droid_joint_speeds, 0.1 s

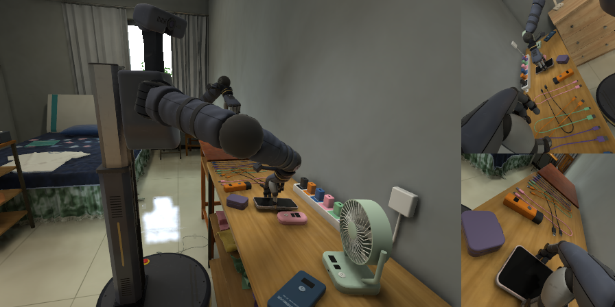R joints 76 56 -102 97 112 -44 -61, 474 -199 24, 0 -2 -100, 8 100 -2, 73, tips 15 2 125, 24 90 125, 6 91 125, -10 41 58, -22 41 53. L joints 36 58 -5 120 102 -99 -25, 400 269 274, 0 0 -100, -29 96 0, 28, tips 15 -17 124, 15 -76 125, 7 -43 74, -10 -40 66, -21 -39 60. Torso joints 677. Base. Camera 139 -950 442, 21 94 -28, 98 -21 3

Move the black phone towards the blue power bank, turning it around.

[0.08, 0.06, 0.06, 0.09, 0.00, -0.10, 0.08, 0.39, 0.000, 0.000, 0.000, 0.000, 0.000, 0.000, 0.000, 0.000, 0.000, 0.000, 0.000, 0.000, 0.000, 0.000, 0.000, 0.02, -0.01, -0.02, -0.01, -0.01, 0.00, 0.01, 0.71, 0.000, 0.000, 0.000, 0.000, 0.000, 0.000, 0.000, 0.000, 0.000, 0.000, 0.000, 0.000, 0.000, 0.000, 0.000, 0.000, 0.000, 0.000, 0.00]
